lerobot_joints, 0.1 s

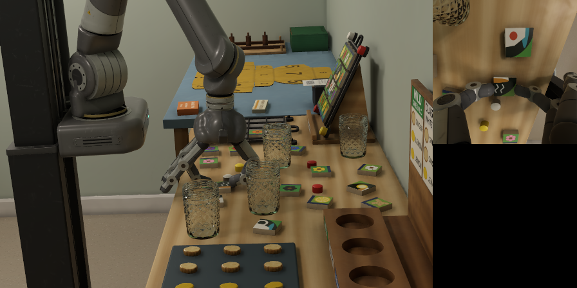R joints 44 17 1 127 -15 45 128, 344 -285 11, -5 0 -100, -100 1 5, 36, tips 0 -31 158, 30 118 162, 0 28 160, -30 118 162. Torso joints 686. Base. Camera 326 -1764 563, 1 96 -30, 100 -3 -6
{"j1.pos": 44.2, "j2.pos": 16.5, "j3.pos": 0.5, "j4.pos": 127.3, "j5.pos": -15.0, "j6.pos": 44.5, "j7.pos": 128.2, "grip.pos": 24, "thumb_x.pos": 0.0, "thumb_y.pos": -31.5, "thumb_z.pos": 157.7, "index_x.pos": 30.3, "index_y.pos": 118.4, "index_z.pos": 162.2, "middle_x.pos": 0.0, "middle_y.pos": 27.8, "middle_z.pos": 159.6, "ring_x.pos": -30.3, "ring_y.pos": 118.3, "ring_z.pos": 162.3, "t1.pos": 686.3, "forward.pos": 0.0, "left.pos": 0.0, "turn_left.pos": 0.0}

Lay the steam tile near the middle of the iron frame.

{"j1.pos": 44.2, "j2.pos": 16.6, "j3.pos": 0.5, "j4.pos": 127.3, "j5.pos": -15.0, "j6.pos": 44.4, "j7.pos": 128.2, "grip.pos": 14, "thumb_x.pos": 0.0, "thumb_y.pos": -29.1, "thumb_z.pos": 156.6, "index_x.pos": 30.3, "index_y.pos": 115.4, "index_z.pos": 164.2, "middle_x.pos": 0.0, "middle_y.pos": 23.6, "middle_z.pos": 158.1, "ring_x.pos": -30.3, "ring_y.pos": 116.0, "ring_z.pos": 164.1, "t1.pos": 686.3, "forward.pos": 0.0, "left.pos": 0.0, "turn_left.pos": 0.0}
